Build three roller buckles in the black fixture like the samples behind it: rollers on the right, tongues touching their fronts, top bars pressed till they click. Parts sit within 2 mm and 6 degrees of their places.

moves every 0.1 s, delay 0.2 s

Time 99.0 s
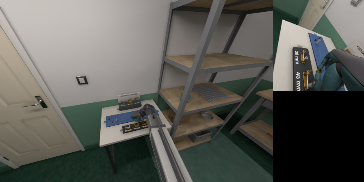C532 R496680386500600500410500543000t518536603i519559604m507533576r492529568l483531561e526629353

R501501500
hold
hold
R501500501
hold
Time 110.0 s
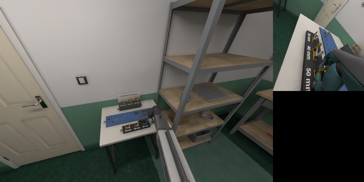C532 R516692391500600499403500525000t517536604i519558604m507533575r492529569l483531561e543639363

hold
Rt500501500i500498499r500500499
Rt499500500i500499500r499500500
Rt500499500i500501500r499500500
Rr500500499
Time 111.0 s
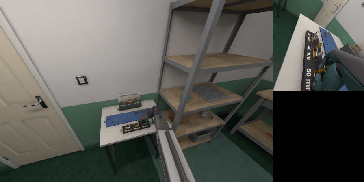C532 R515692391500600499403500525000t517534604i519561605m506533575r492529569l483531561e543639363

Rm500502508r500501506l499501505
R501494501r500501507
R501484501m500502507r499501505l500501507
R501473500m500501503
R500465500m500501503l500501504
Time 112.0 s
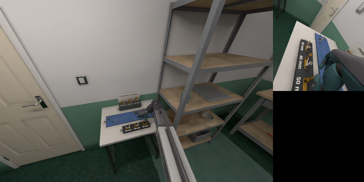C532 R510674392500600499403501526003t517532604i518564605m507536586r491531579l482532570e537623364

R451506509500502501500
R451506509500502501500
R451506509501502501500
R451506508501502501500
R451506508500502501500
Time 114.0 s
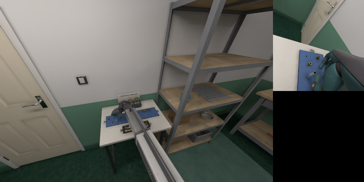C532 R449683401500600500406500533003t517532604i518564605m507536586r491531578l482532570e487631372

R501507500
hold
R501501501
Rt500502500i500498500
Rt500505500i500495499
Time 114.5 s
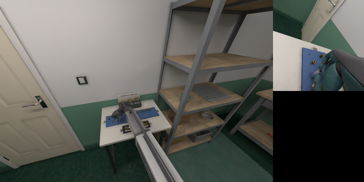C532 R449688400500600500406500533003t517532604i518564605m507536586r491531578l482532570e487635371

hold
Ri501495499
Rt500499500i500499500
Rt501500499i501498499m500500499r500500498l501500499
Rt501501498m500499496r500499496l501499496
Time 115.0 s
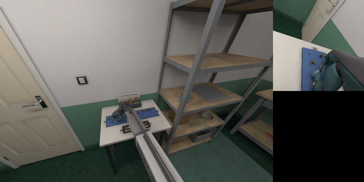C532 R449688400500600500406500534000t517536604i519559604m507536586r491531578l482532570e487635371

Rt500503498i500496498m500498496
Rm500498496r500499496l501499496
Rm500498496r500499496l501499496
Rt500503499m500499496r500499496l501500497
R501498500m500499496r500499496l501500498
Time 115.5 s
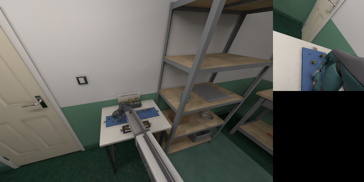C532 R449688400500600500406500534000t518536603i519558604m507533581r491530574l483531564e487635371

R501494500r500499496
R502489500m500500497
R508485500
R517483499
R533485498
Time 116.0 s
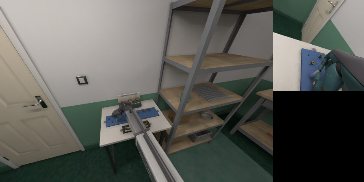C532 R451684400500600500406500533000t518536604i519559604m507533576r492529570l483531561e488632371

R547488497499500500500
R555489496
R556489496
R555489496
R555489496
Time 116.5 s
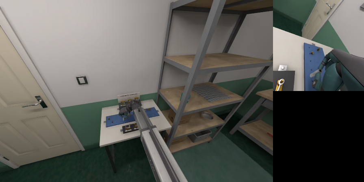C532 R474677398499600500406500534000t518536604i519559604m507533576r492529570l483531561e508626368

R555489496
R557489496
R556490496
R556490496
R555489496
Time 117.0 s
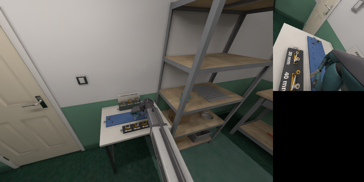C532 R502671395499600500406499534000t518536604i519559604m507533576r492529570l483531561e533622365

R553491496
R539499498
R522508499
R510508500
hold
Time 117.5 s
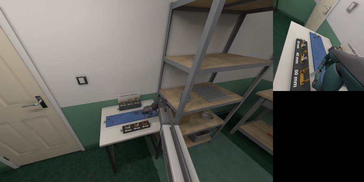C532 R524669394499600500406499534000t518536604i519559604m507533576r492529570l483531561e550620363

R501500501500500499500
hold
hold
R500501501
R499502501
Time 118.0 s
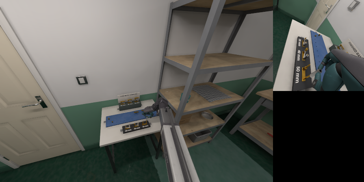C532 R525670394500600500406500534000t518536604i519559604m507533576r492529570l483531561e551621363

R499504501
R500506500
R501510500
R501515501
R501520501
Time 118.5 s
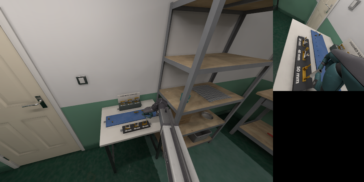C532 R524673394500600500406500533000t518536604i519559604m507533576r492529570l483531561e550623363

R501523501
R501523500
R501519500
R500511500
hold
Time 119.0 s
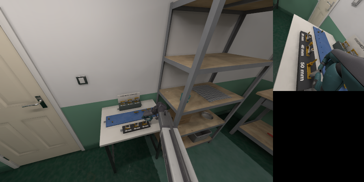C532 R524683394500600500406500534000t518536604i519559604m507533576r492529570l483531561e551631363

hold
hold
Rt500501499i500498499r500500499
Rt500500499i500500501r500500501l500500501
Rt500499500i500501500r499500500l499500500
Rr500500499l501500500
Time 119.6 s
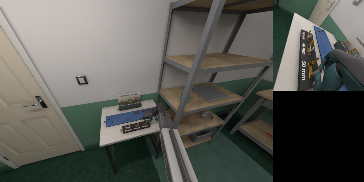C532 R524685394500600500406500534000t518536604i519559604m507533576r492529570l483531561e550633363

Rt500499500i500501499r500500499l501500500
Rt500498500i500501500
Rt500495501i499504500
Rt500496500i499503501m500500501l500500501
Rt500499500m500501503r500501503l500501505
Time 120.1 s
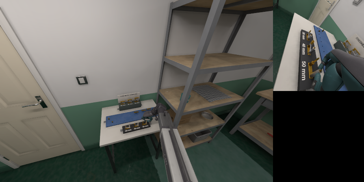C532 R524685394500600500406500534000t518534604i519561604m507533576r492529570l483531561e550633363

Rr500502505
R501495502500499500500m500501503r500502505l500501505
R501487504500498500500m500501503r500501503l499501505
R501485513500492500500m500501503r500501502
R501491526499484500500m499501503
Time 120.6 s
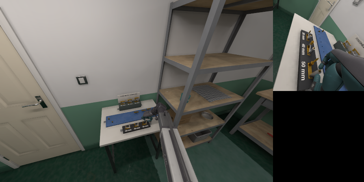C532 R524684394500600500405500533002t518532604i518564605m507534579r492531576l483531567e550632364

R500498537499478500500m499501503l500501502
R500502541500475500500m500501503
R500507539500475500500m500501503
R500513536500477500500m500501503
R500518527500483500500
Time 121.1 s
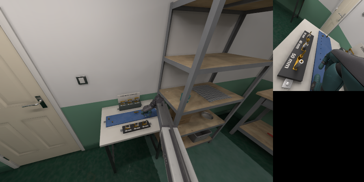C532 R524682412500600500400500494002t518532604i518564605m506535584r492532578l482532570e550630392

R500519514500492500500m500501502
R501515504500497500500
hold
hold
hold
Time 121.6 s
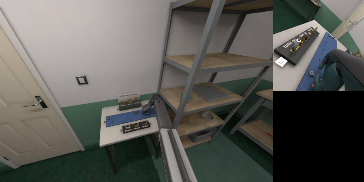C532 R524689419500600500402500478003t518532604i518564605m506536587r492532578l482532570e549637404

R501506498500501500500
R501511495
R502513495
R502512496
R501511498
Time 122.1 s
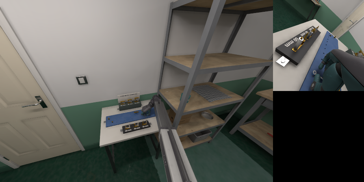C532 R524693417500600500402500479003t518532604i518564605m506536587r492532578l482532570e550640402

R500509500
R500506500
R501502500
Ri500501501
Rt500502500i500499501
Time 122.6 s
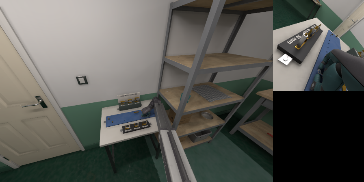C532 R524696417500600500402500479003t518532604i518563604m506536587r492532578l482532570e550643402

Rt500505500i501496500
hold
Rt500504500i501496500
Rt500498499i500499500
Rt500501498i500497499m500499498r500499498l501500499
Rt500503497i500496498m500498496r500499496l501499496
Rm500498496l502499496
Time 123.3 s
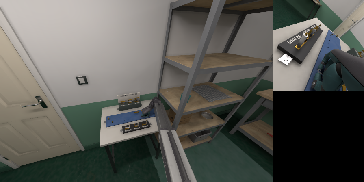C532 R524696417500600500402500479000t518535604i519560604m506537587r492532578l482532570e550643402

Rt501505498i501496498m500498496r500499496l502499496
Rm500498496r500499496l502500496
Rt500503499m500498496r500499496l501499496
Rt500501500i500498500m500499496r500499496l501499497
R501495500r500499496l500500499
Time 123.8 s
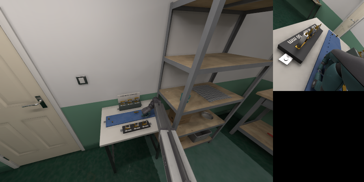C532 R524697417500600500402500479000t518536603i519559603m507533580r492530572l484531563e550643402

R501490500500501500500t500501499r500500497l500501501
R500485498500505501500i500497498m500501499
R499483495500510501500
R498484491500518500500
R497487488500526500500m500500501r499500500l500500502
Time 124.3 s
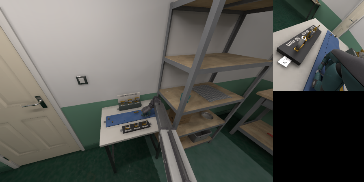C532 R524693416500600500402500482000t518536604i519559604m507533577r492529570l483531561e550640401

R496488485500529500500
R496489485500529500500t500502499i501496498r500500499
R496489485501530500500m500500499r500500497l501500500
R496488486501530501500t500503499i501495498m500500497r500500496l501500499
R496488485501530500500t500504498m500499496l501500498
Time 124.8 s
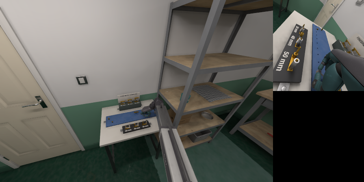C532 R522685409500600499405501531000t518536604i519559604m507533577r492530570l483531562e548633378

R496488485501530500500i501495497m500499496r500499496l501500497
R496489485501530500500m500500496r500500496
R496488485500530500500m500500497r500500496l501500498
R496488486500529500500
R496488486500529500500
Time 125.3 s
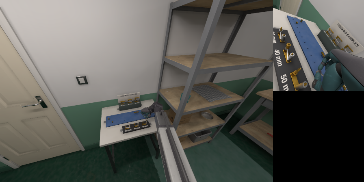C532 R520679402500600500436500577000t518536604i519558603m507533572r492529566l483531558e540627356

R496490486501530500500
R496491486501530500500
R496495486500529500500
R496501487500527500500
R497511491500520500500
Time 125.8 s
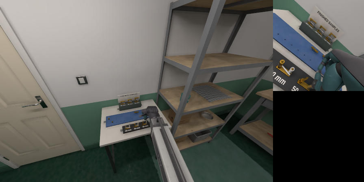C532 R517674394500600500485500599000t518536604i519558603m507533571r492529565l483531557e528624341

R499518495500511500500
R500513499499504500500
Rt500502499i500497499l500500501
Rt500501499i500498499m500500503r500501500l500500503
Rm500500505r500501502l500500504
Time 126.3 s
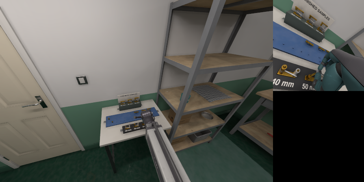C532 R516679390499600500509500600000t518536604i519558603m507533571r492529565l483531557e523628338

R501501501m500501505r499500503l501500505
R501502501m500501504
R500504501
R500505500
R500506500m500500501r500501500l501501502
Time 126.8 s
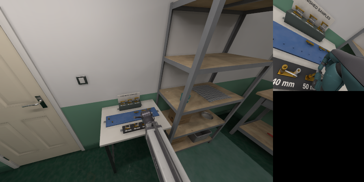C532 R516679390500600499509501600000t518536604i519559604m507533577r492529569l483530561e523628338

R501508501500498500500
R501510501500495500500
R501510501500489500500
R501507501500484500500
R501505501500485500500
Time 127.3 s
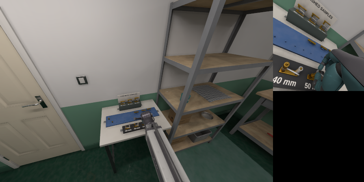C532 R516683390500600500506500600000t518536604i519559604m507533578r492530570l483531563e524631338

R501504501500488500500
R501502501500493500500
hold
hold
R501500500i500498499
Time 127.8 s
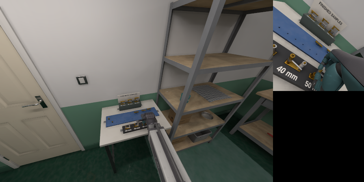C532 R516685391500600500483500599000t518536604i519559604m507533578r492530570l483531563e528633340

Rt500501500i500499500r500500499l500500501
Rt500499500i500501500r500500499l499500500
Rr499500500l501500500
Rt500499500i500501500r500500501l501500500
Rt500499500i500501500r500500501
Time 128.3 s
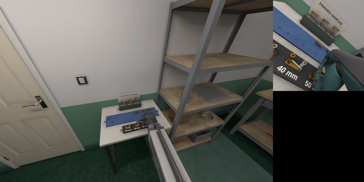C532 R516685390500600500483500599000t518536604i519560605m507533578r492530570l482531563e528633339

Rt500496501i499503500r500500499
Rt500496500r500500499
Rt500498499m500501503r500500502l500500502
Rt500500499r500501503l500500504
R500498501m500501503l500500505
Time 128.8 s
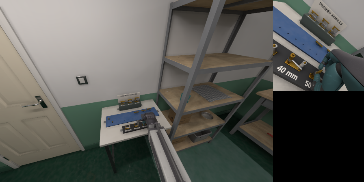C532 R516685390500600500484500599002t518531604i518563604m507533578r492530571l483531563e528633339

R497490501500498500500m499501503r500501503l500500504
R492483502500494500500m499501503l500501502
R478487504500485500500m500501503r499500502l500501502
R464496506499476500500m500501503l500501502
R457502507499472500500m500501503r500500502l500501502
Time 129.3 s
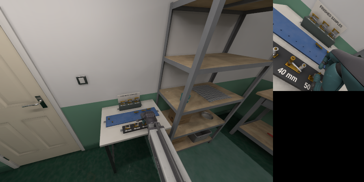C532 R514682391500600500480500598002t518532604i518564605m506535582r492532576l482531568e528630340

R455502507500471501500m500501503l500501502
R455502507500471501500
R455503507500471501500
R456503507499471501500
R455503507499470501500
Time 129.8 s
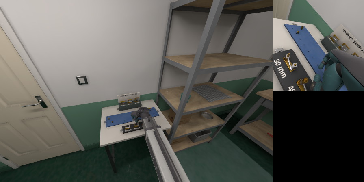C532 R490681394501600500433501574003t518532604i518564605m507536587r492532578l482532570e516630353

R455503507499471501500
R455503507500471501500
R456503507500471501500
R456503507499471501500
R455503507499471501500
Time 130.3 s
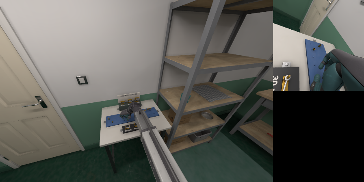C532 R466683397501600500404501530003t518532604i518564605m507536587r492532578l482532570e500631371

R455503507499471501500
R456504507500471500500
R460505507500474500500
R472511504499482501500
R487516502499491501500
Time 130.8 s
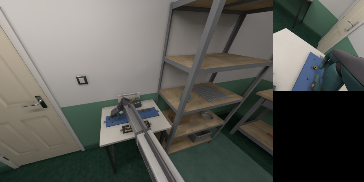C532 R442685401501600500403501477003t518532604i518564605m507536587r492532578l482532570e476633389

R496512501
R499504501500499500500
hold
hold
R503508497
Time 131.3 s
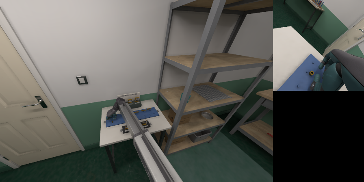C532 R437689402500600499406500465003t518532604i518564605m507536587r492532578l482532570e472637393

R504515494
R504518495
R502514498
R501508500
R501503500
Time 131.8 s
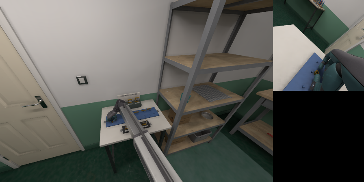C532 R438695400500600499406500465003t518532604i518564605m507536587r492532578l482532570e473642391

Rt499502500i500499500
Rt499505500i500496500
hold
Ri500496500
Rt500502500i500496500
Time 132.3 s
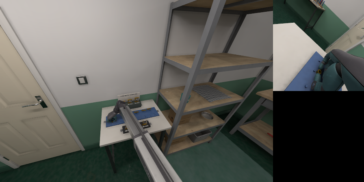C532 R437697400500600499406500465000t517535604i519561603m507536587r492532578l482532570e473643391

Rt501499499i500499500m500500499r500499499l501500500
Rt501501498i500498499m500498496r500499496l501499497
Rl502499496
Rt500504499i500497499m500498496r500499496l502499496
Rm500498496r500499496l502500496
